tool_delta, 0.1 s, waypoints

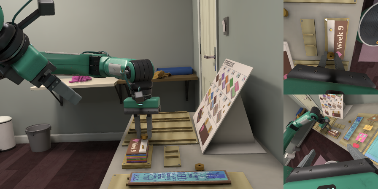R -174 72 564, 34 60 72, 63 42 -65, 110. L -10 296 873, 1 100 0, -97 1 24, 25. Camera 354, -1 18 98, 100 6 0

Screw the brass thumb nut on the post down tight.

R500500500 L499499501499499561494
